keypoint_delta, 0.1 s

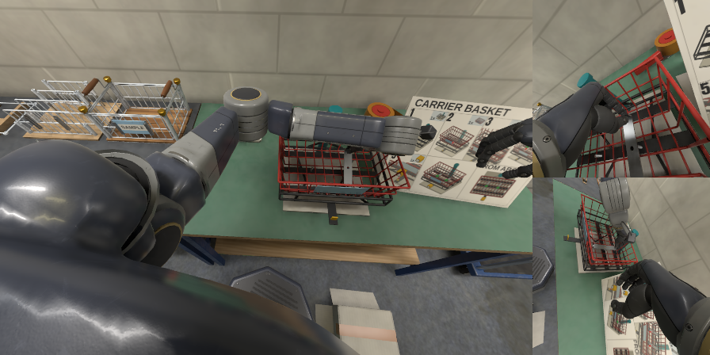R 478 340 235, 0 100 0, -74 0 67, 30, tips 15 24 124, 21 70 125, 4 69 125, -13 70 122, -27 72 109. L 257 476 402, 2 99 10, 10 10 -99, 0, tips 14 -39 124, 17 -50 125, 7 -45 63, -11 -43 56, -22 -41 51. Base. Head 28 58. Camera 618, 0 85 53, 100 0 0

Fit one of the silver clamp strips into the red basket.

R500500500497500503503500497t500500500i500499500m500500500r500500500l500501500 L500501501503501496499500505t508468484i506528485r500500500l500500500 B500500500
